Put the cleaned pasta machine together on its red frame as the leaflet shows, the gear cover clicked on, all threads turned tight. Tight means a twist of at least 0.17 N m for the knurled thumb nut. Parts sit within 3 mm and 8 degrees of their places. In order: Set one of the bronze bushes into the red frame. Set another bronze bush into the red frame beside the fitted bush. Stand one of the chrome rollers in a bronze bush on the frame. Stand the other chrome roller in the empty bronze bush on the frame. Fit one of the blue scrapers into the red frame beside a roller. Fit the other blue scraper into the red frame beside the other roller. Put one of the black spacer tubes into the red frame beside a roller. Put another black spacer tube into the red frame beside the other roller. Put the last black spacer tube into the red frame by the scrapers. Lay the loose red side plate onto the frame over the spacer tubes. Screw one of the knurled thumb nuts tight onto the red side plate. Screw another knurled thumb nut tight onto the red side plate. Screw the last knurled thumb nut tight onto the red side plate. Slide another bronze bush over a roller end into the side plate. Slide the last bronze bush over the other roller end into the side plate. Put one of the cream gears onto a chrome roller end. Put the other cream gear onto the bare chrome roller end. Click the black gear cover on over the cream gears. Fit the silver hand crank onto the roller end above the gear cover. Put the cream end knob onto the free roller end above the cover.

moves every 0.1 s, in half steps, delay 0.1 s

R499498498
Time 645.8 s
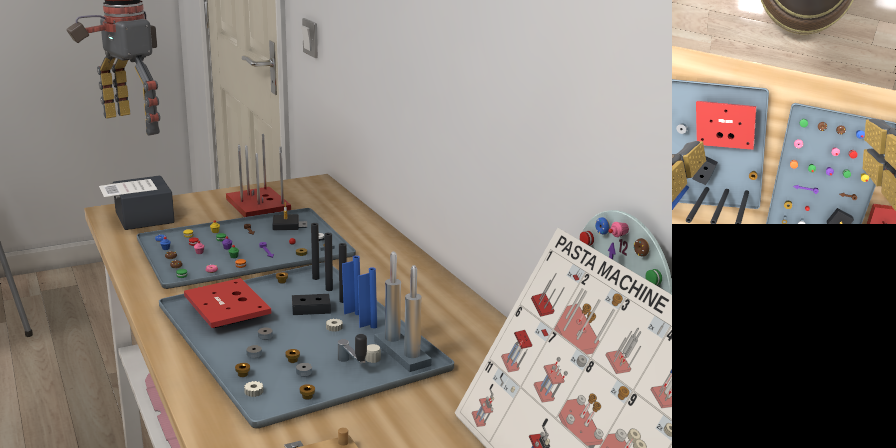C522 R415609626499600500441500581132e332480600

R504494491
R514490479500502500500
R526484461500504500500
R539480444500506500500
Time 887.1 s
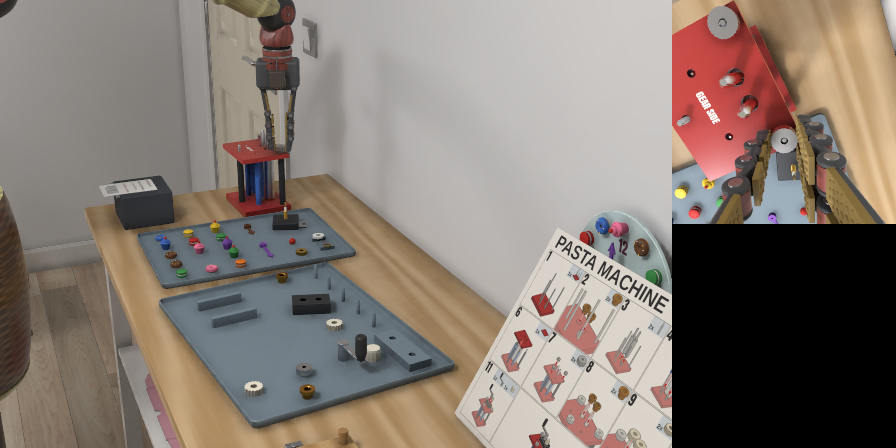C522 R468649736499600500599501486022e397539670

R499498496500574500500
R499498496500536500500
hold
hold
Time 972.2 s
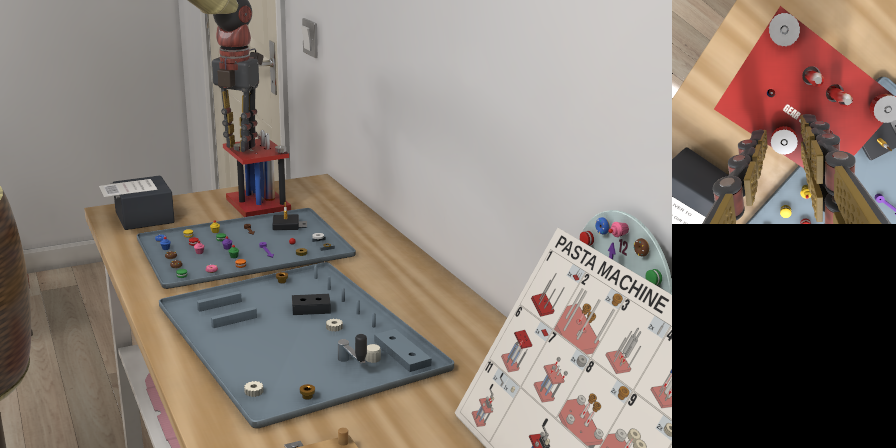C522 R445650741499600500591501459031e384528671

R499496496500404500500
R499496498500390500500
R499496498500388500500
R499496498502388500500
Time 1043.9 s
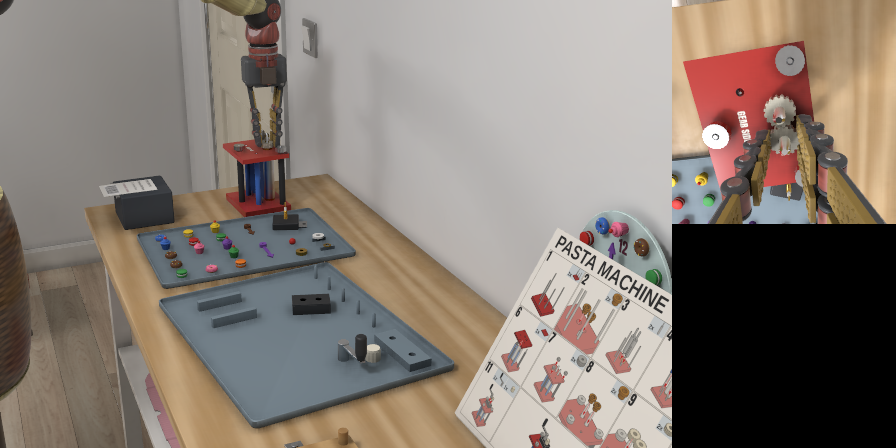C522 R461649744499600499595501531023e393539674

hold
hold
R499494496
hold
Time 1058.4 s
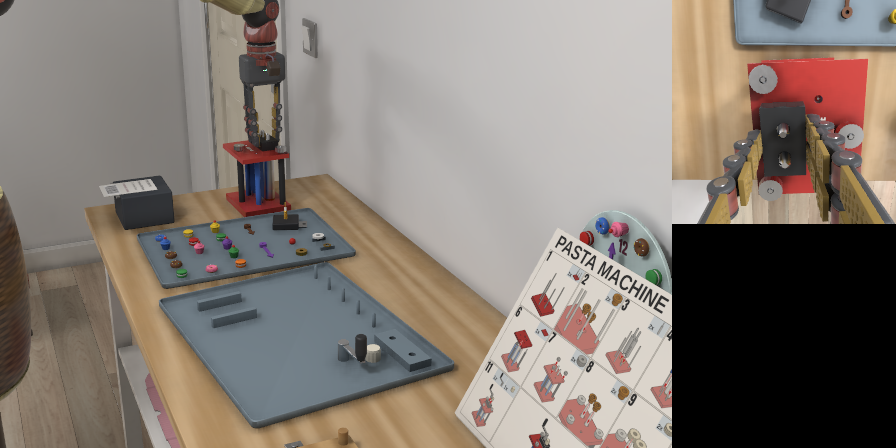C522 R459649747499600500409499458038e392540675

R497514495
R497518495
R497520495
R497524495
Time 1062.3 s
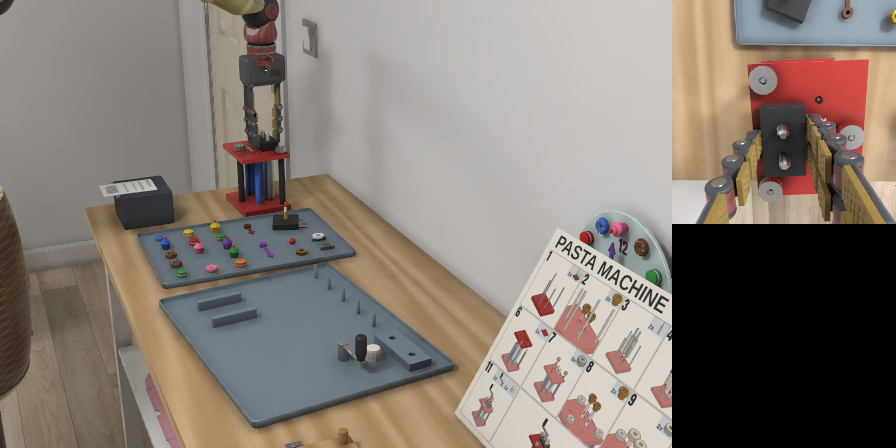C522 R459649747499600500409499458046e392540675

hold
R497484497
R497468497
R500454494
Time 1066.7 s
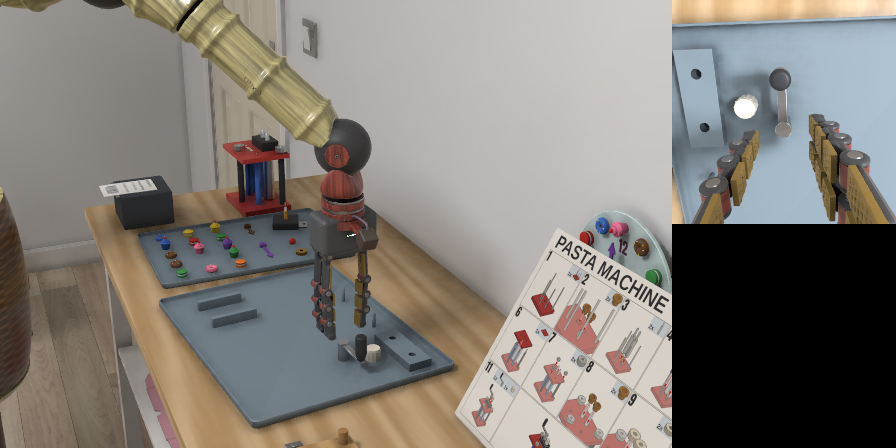C522 R501671568499600502412500453046e418538583

hold
hold
hold
hold
R495494505
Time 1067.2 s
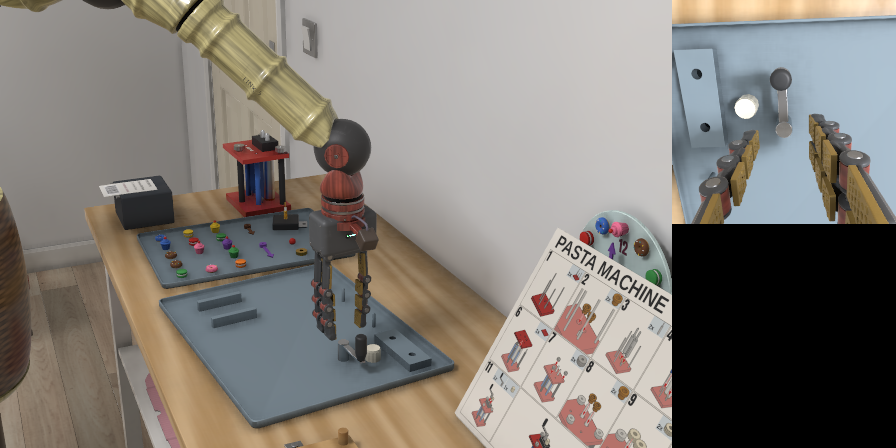C522 R501671568499600502412500453046e418538583

hold
hold
hold
R498502500500500500484
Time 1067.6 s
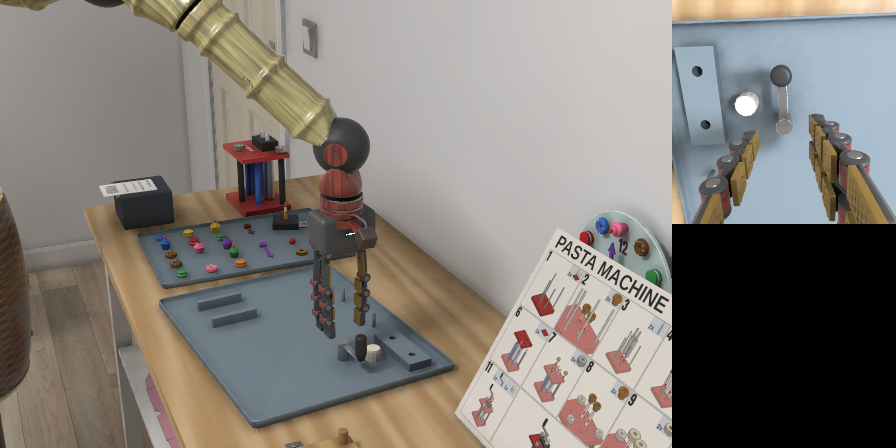C522 R501670569499600502412500453046e418538583

R498510500
R498518500
R498524500
R498530500
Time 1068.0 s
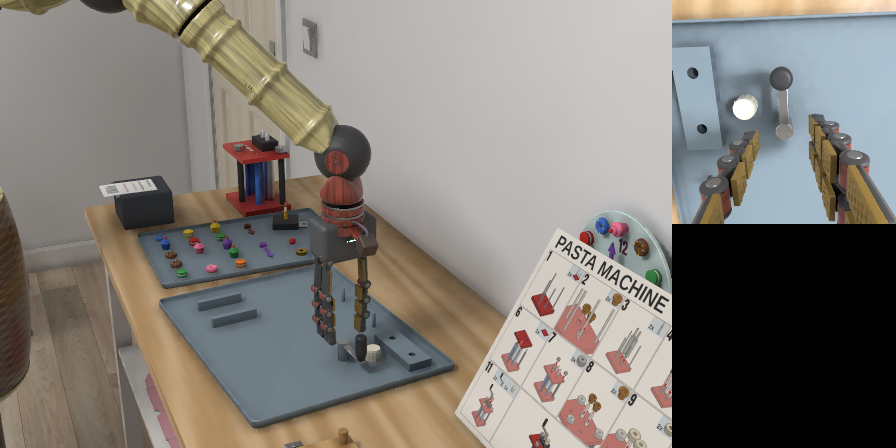C522 R501675568499600502412500453041e419541583

R498532500
R498524501
R496516501
R496504501
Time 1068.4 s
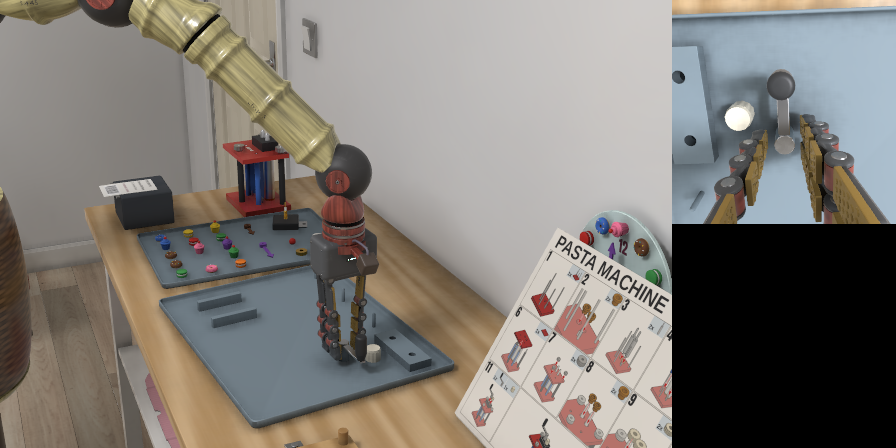C522 R501681568499600502412500453030e421544582

hold
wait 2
R498496500500500500481
hold
hold
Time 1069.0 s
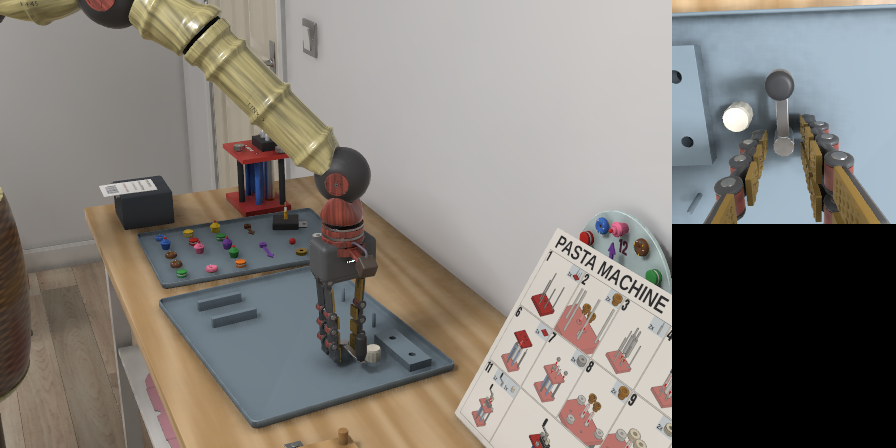C522 R501681568499600502412500453030e421545582

R498496501
hold
hold
hold
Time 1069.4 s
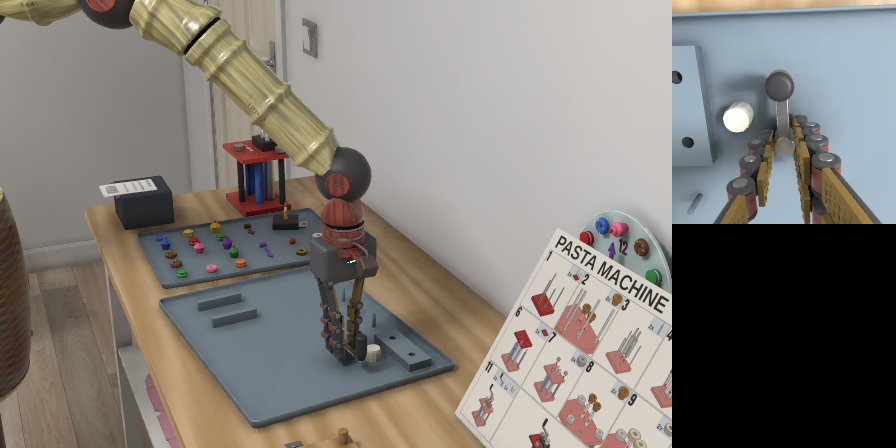C522 R501681568499600502412500453016e421545582

R498496501498502500494
R498494501
R498480500500500500500
R496462501
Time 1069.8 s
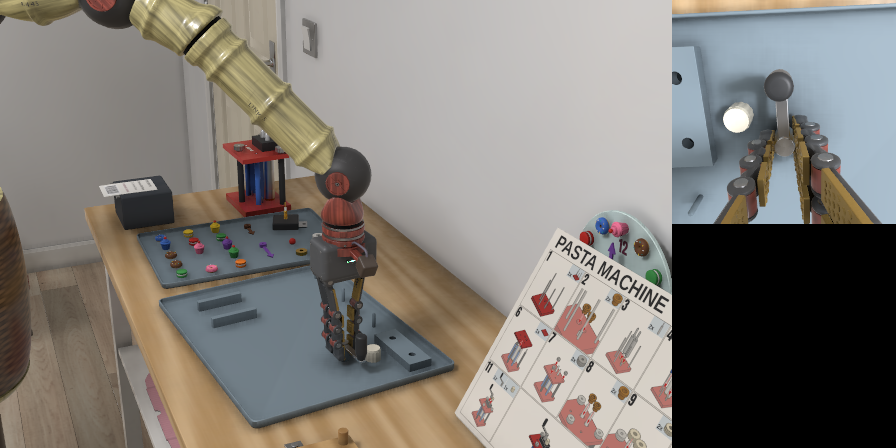C522 R501681569499600501411499453016e421545583

R495444503
R494438509500504500500
R493438521500510500500
R489442534500516500500
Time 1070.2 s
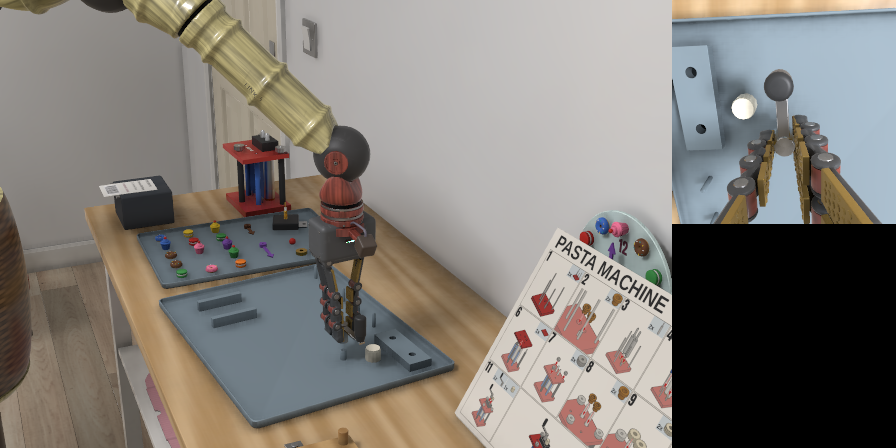C522 R501672569499600502411500454016e418538584

R485446550500524500500
R483446562500532500500
R481450569500536500500
R482454574502536500500
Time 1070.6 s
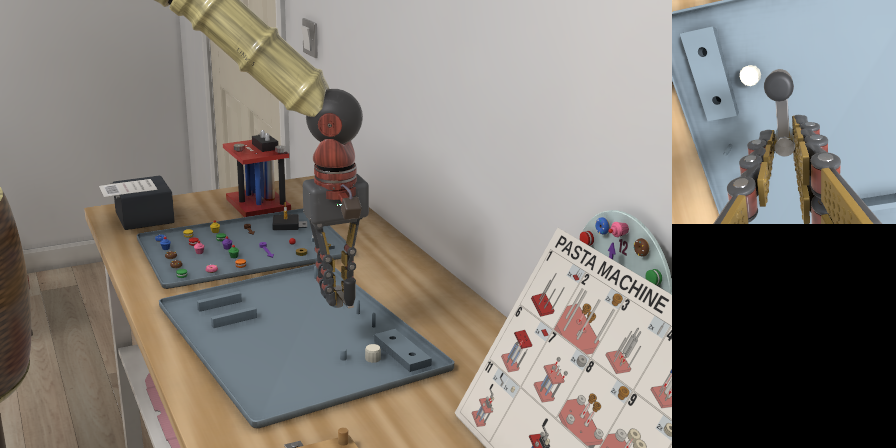C522 R498659581500600502404500474016e412526591

R479460575502536500500
R479462575502538500500
R479464575500538500500
R480466573500538502500
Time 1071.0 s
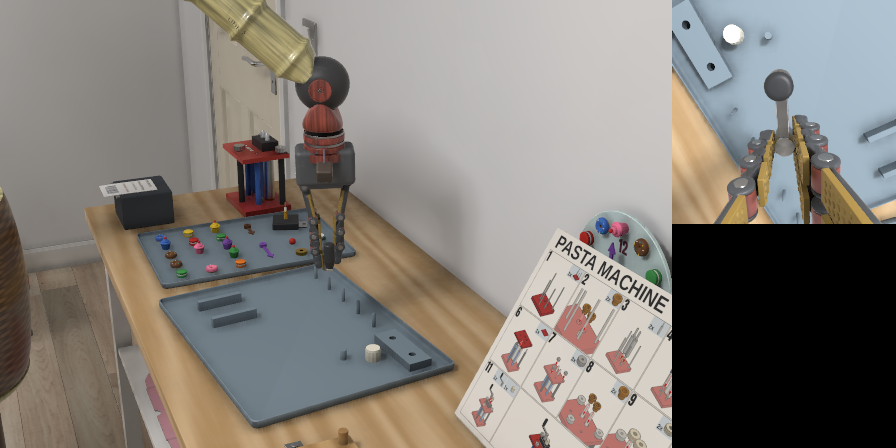C522 R494652597501600502400501501016e407519600

R482468574502538500500
R481470576502536500500
R479470575502536500500
R479472575500538500500
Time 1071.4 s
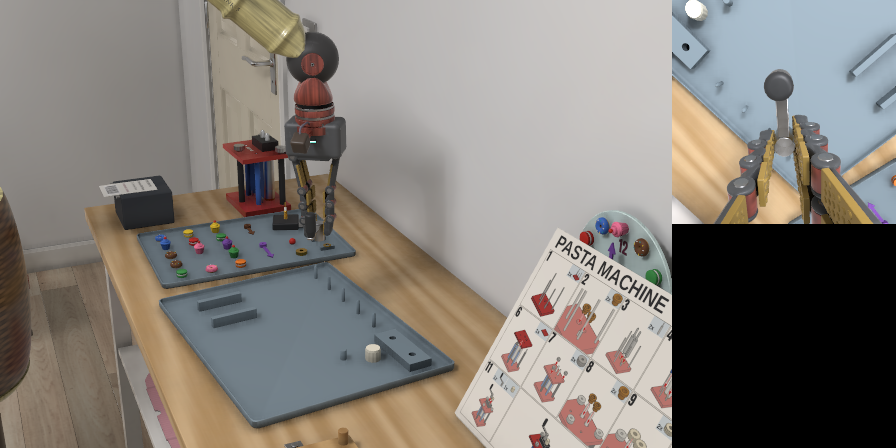C522 R491646613501600502404500529016e403514608

R480472573500538500500
R480474573500538500500
R479474575502538500500
R479476575502538500500
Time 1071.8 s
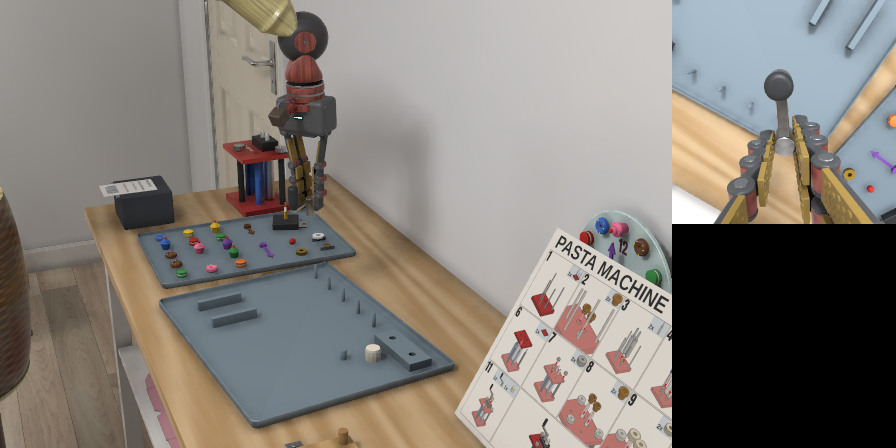C522 R487641629502600501416501555016e399511615

R480476573502536500500
R480476573502536500500
R479478575500538500500
R479478575500538502500
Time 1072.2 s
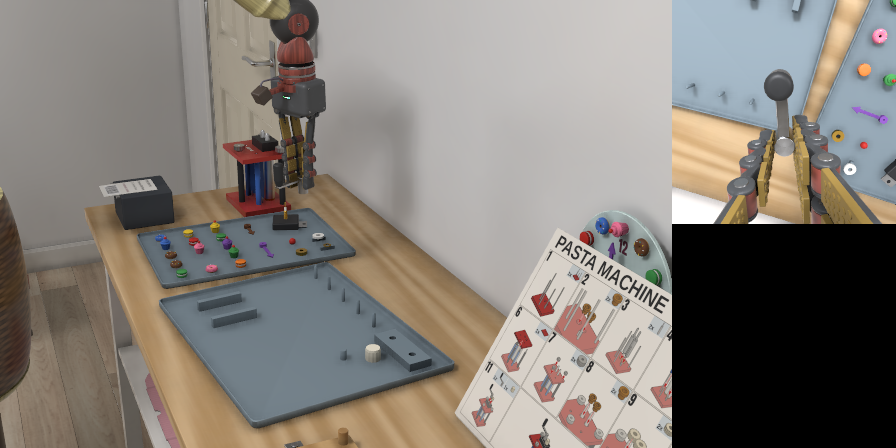C522 R483637643502600501432501573016e397509620

R479480575501538502500
R479480575502538500500
R480480573502538500500
R480480573500536500500
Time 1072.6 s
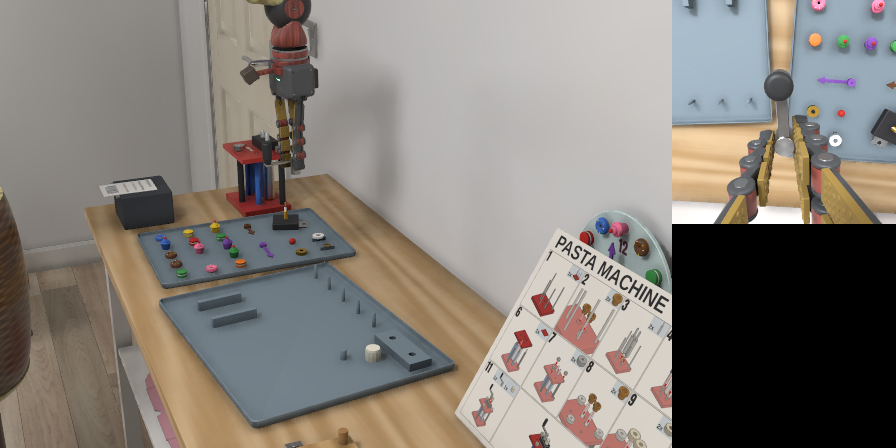C522 R479633661501600500459501591016e393508630

R480482573500536500500
R482482574502538500500
R480482573502538500500
R480484573502538500500
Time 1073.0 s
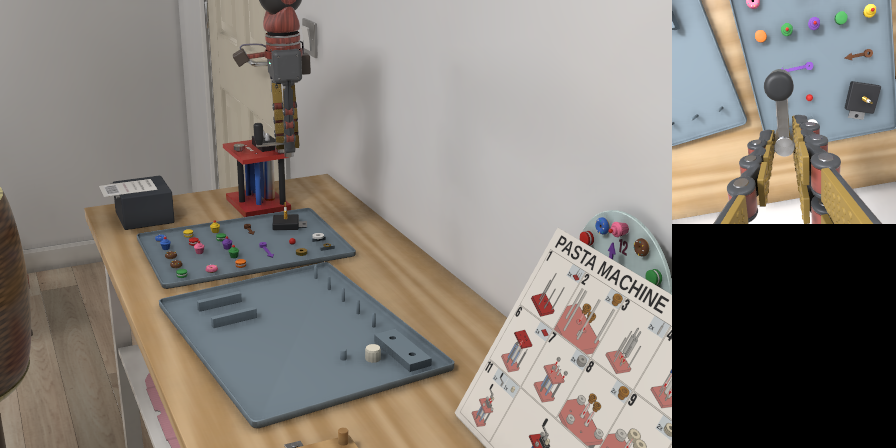C522 R475630677501600499485501599016e391509637

R480484573502538500500
R480484571502538500500
R480484571500536500500
R480486571500536500500
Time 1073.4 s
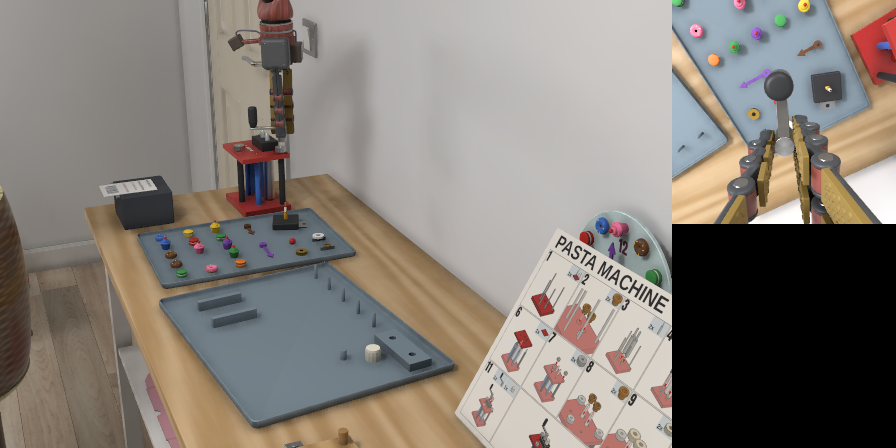C522 R472627692501600499510501599016e390510643

R482486574502538500500
R480488571502538500500
R482488572502538500500
R482488572502538500500
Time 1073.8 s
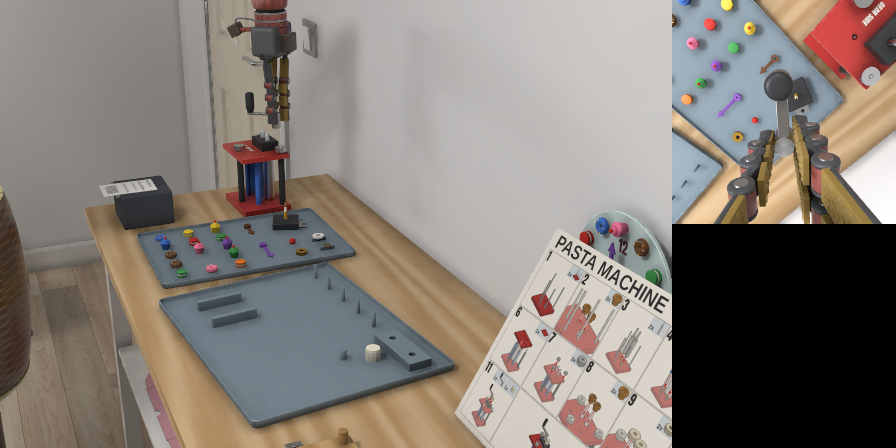C522 R468625710501600498540501591016e389514653

R480490571502538500500
R481492569502536500500
R483492570502536500500
R481494569502538500500
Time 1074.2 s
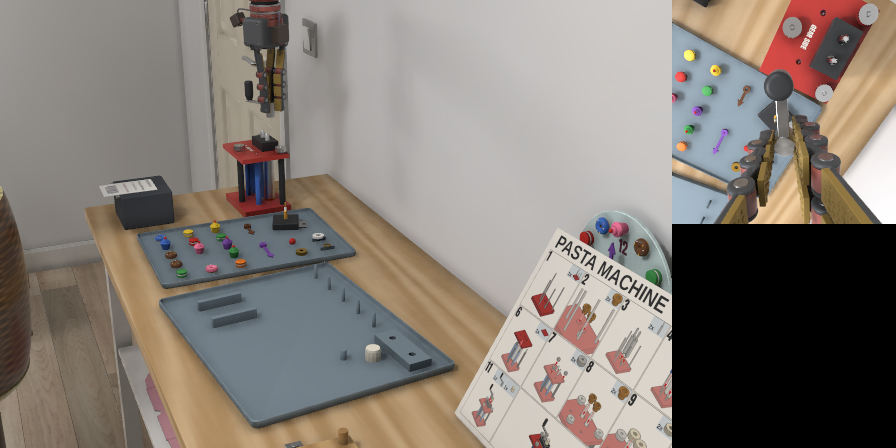C522 R464624726500600498564501577016e389519661

R483496570502538500500
R481498569502536500500
R482502564502534500500
R484508554502530500500
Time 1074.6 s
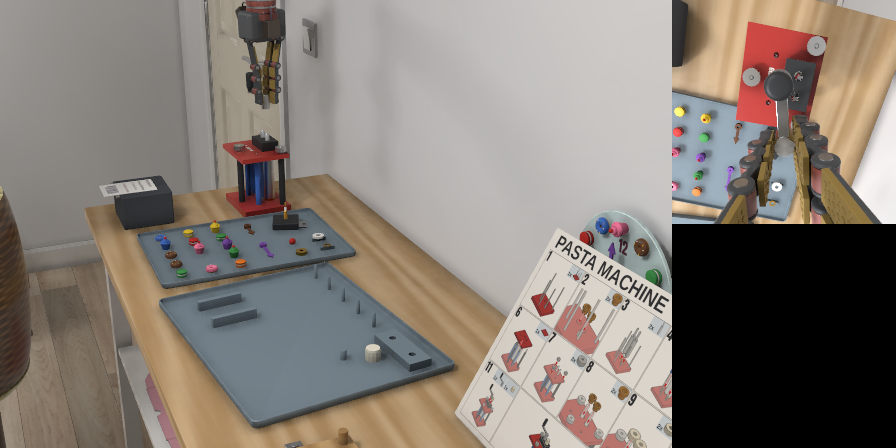C522 R460624742500600498583501556016e389527670

R488514540502522500500
R491520529502516500500
R497534514502510500500
R497544503
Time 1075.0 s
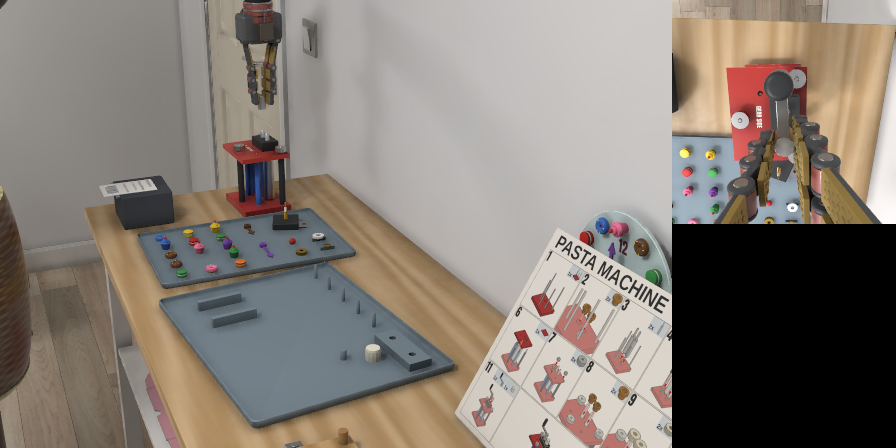C522 R458628751499600499590501543016e389534675

R499542498
R499526496
R497512495
R497502495
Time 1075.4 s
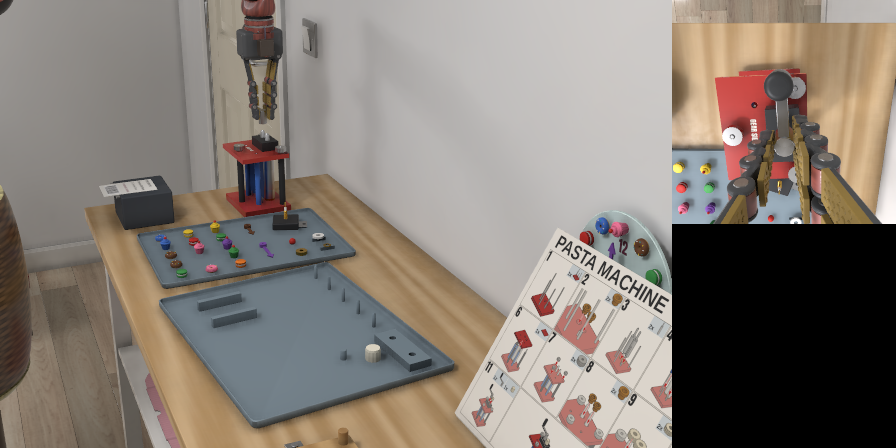C522 R458637751499600499591501542016e390537676

hold
R499496496
hold
hold
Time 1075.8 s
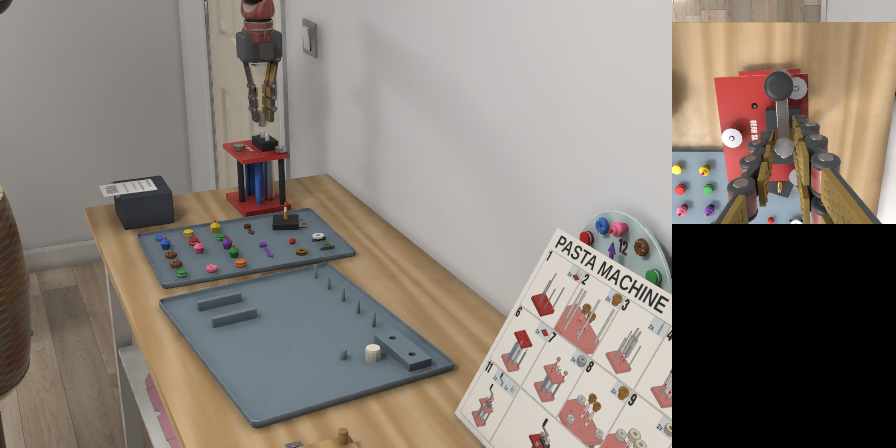C522 R458637751499600499591501542016e390537676

R500496494
R500496492
hold
hold
hold
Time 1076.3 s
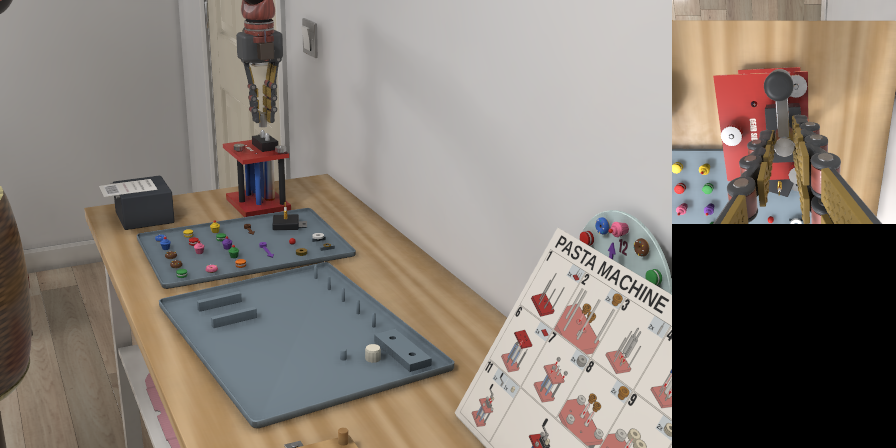C522 R458637750499600499591501542016e390537675

hold
R497500495
R497504497500502500500
R497506497
R499506498
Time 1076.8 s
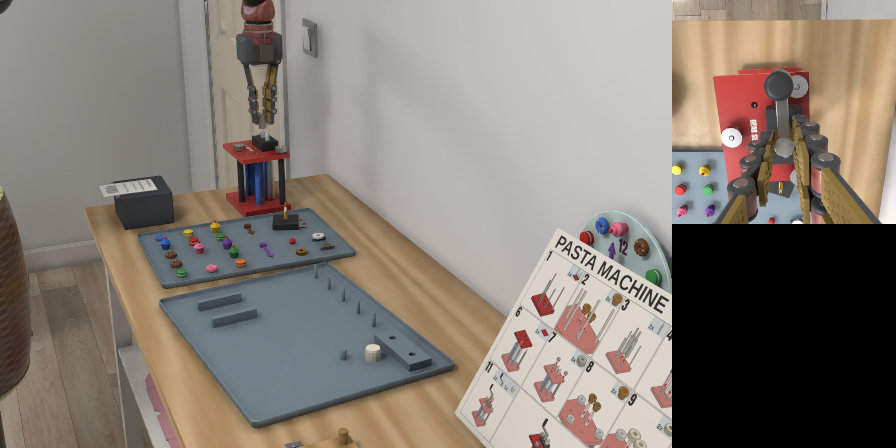C522 R458639750499600499591501541016e390537676

R497506495
R497506495
R499506496
R499506496
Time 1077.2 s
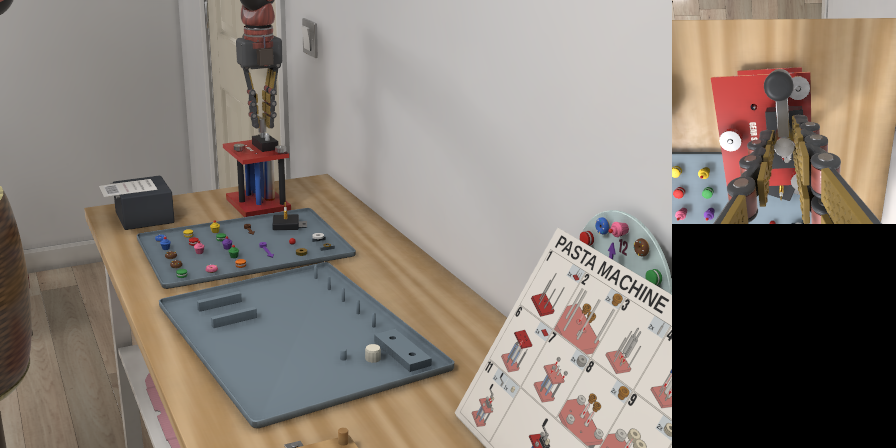C522 R458641750499600499591501541016e390538676

R499508498
R499506498
R499506496
R499504496
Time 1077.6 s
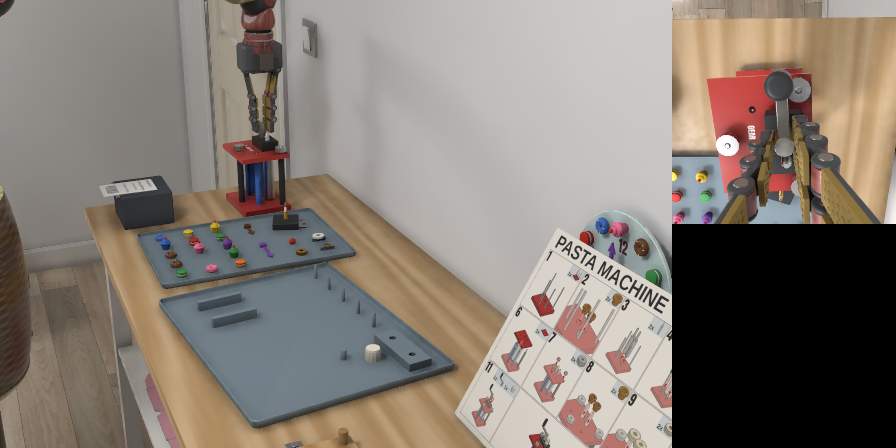C522 R458643750499600499591501541016e391539676

hold
hold
R499502496500502502520
hold
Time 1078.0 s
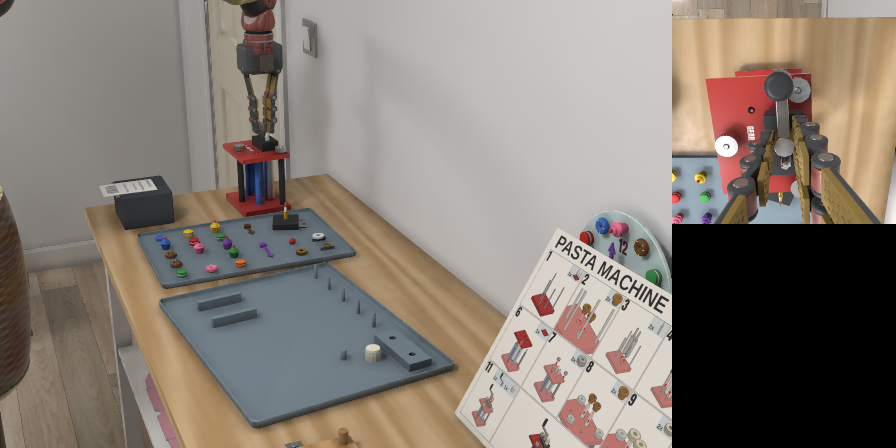C522 R458644750499600499591502541016e391540676

hold
hold
hold
hold
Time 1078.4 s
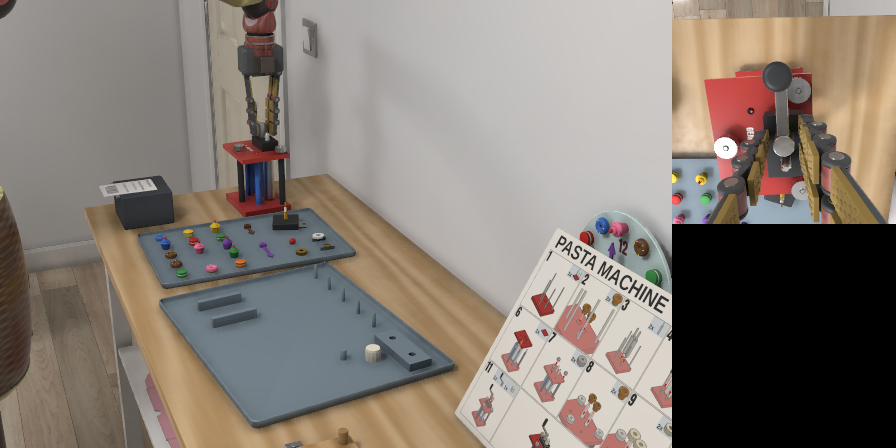C522 R458645750498600499591502540031e391540676

hold
hold
R499492498
R499478498
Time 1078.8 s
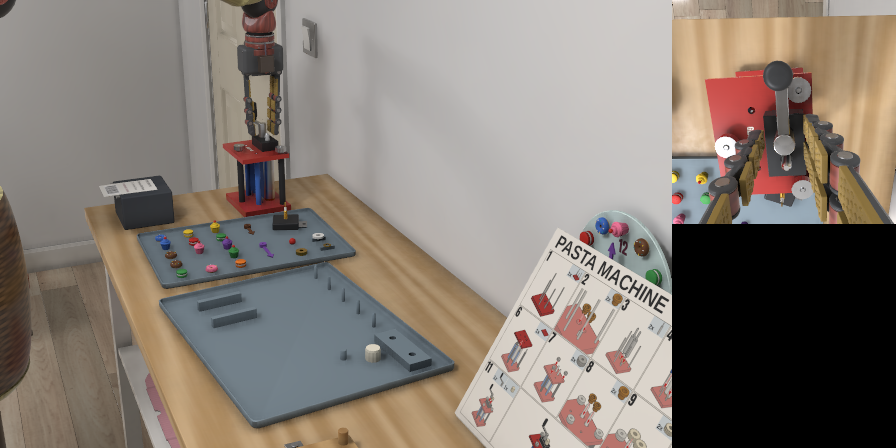C522 R458644750498600499591502540036e391540676

R497464495
R499452489
R502450482500502500500
R509458463500508500500
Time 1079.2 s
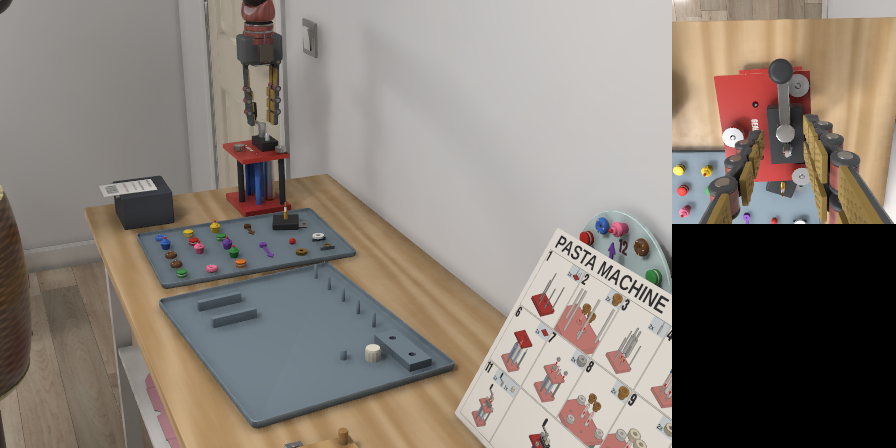C522 R458636749498600499592502540036e390535674

R516468444500516500500
R522476421500522500500
R526480405500524500500
R530486396500526500500
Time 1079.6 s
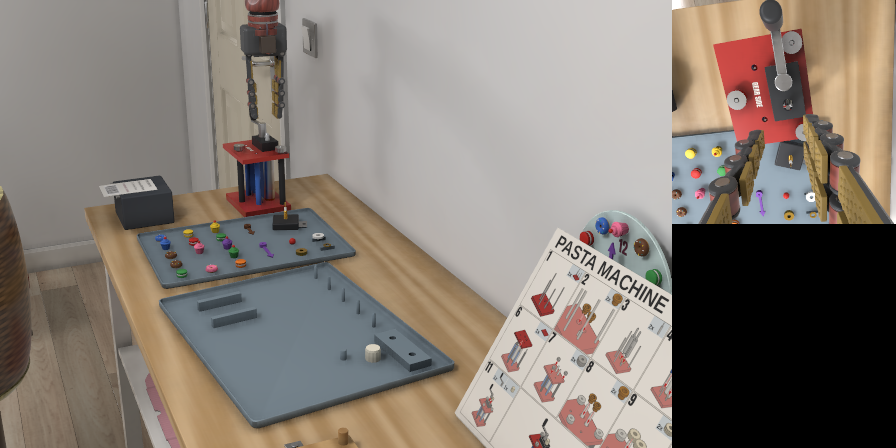C522 R463631734499600499596502526036e391525665

R531490394500528500500
R531494392500530500500
R531496392500530500500
R531498392500528500500
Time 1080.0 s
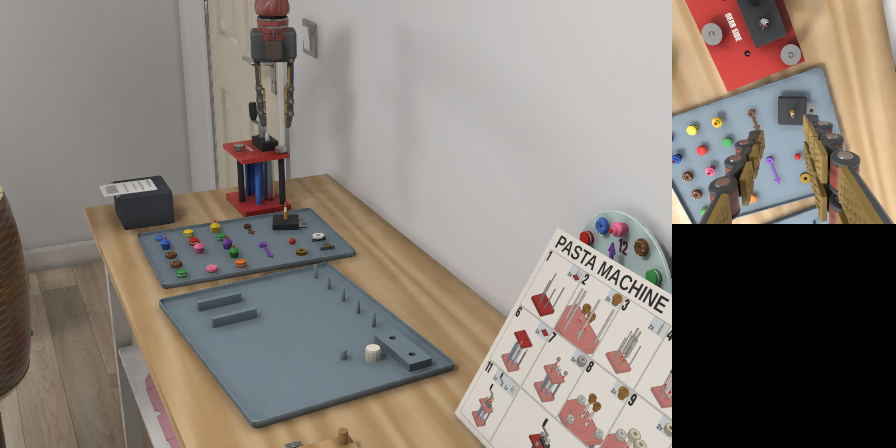C522 R470630711499600501600501505036e392518653

R529500392498528500500
R529502394498528500500
R531504394498528500500
R531506392498528500500
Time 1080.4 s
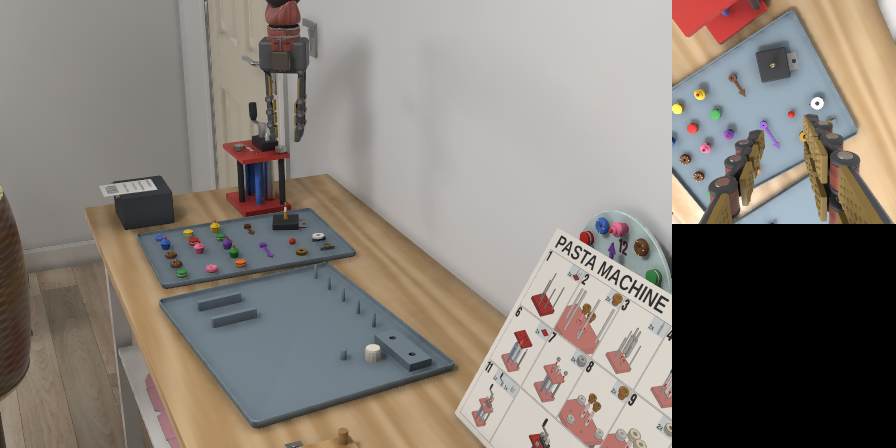C522 R476631689499600500599501484036e394513642

R531506392500528500500
R529506394500528500500
R529508394498528500500
R528510396498528500500
